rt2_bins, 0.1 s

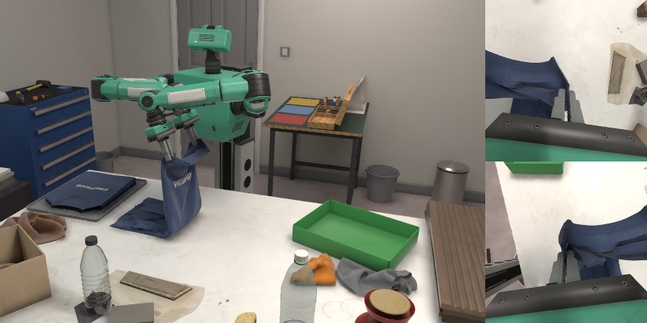R 413 190 1127, -8 40 -91, 98 18 -1, 4. L 604 228 1130, -5 34 -94, 98 18 1, 6. Base. Camera 1717 1290 1687, -78 -52 -35, -56 83 2

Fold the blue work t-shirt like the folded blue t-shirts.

0 130 119 124 130 128 128 253 130 119 124 130 128 128 238 128 128 128
